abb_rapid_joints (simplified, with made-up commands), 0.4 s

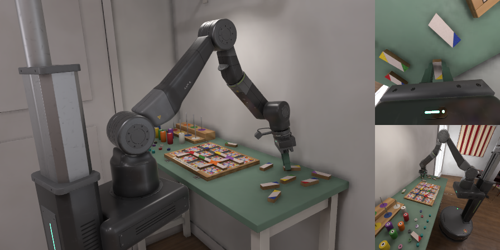R joints 17 58 78 -10 36 -136, 604 -255 20, 11 -14 -98, 80 60 0, 21. Torso joints 475. Base. Camera -456 -707 478, 72 66 -24, 66 -75 -6
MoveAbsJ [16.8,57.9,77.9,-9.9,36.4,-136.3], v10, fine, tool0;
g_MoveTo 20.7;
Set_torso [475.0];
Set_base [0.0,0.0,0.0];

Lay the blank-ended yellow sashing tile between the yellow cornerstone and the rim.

MoveAbsJ [14.5,55.9,78.2,-11.7,39.8,-124.2], v80, fine, tool0;
g_MoveTo 0.0;
Set_base [0.2,0.1,0.0];
